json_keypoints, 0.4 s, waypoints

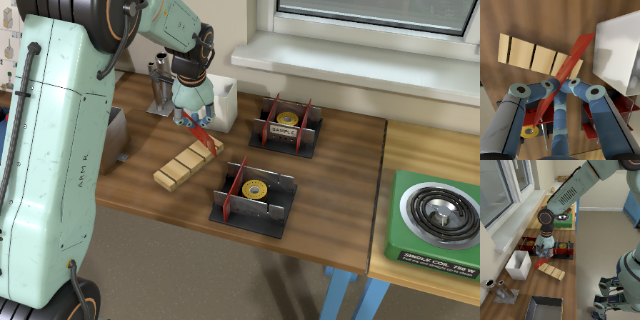R 470 257 954, 9 17 -98, 98 -17 7, 0, tips 0 -9 146, 5 4 145, -6 4 145. Base. Camera -11 -336 1624, 50 47 -73, 67 -74 -2
{"arm": {"points": [458.9, 236.3, 1071.4, 460.4, 258.6, 953.1, 480.1, 255.1, 954.4], "thumb": [0.0, -9.4, 145.7], "index": [4.6, 3.9, 144.8], "middle": [-5.7, 3.9, 144.9]}, "base": [0.0, 0.0, 0.000]}

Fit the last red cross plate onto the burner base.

{"arm": {"points": [439.8, 182.3, 1090.6, 455.2, 206.2, 972.5, 487.8, 190.2, 979.3], "thumb": [0.0, 10.4, 133.8], "index": [-16.6, -9.8, 126.5], "middle": [17.3, -10.1, 126.3]}, "base": [-0.3, 0.1, 0.000]}
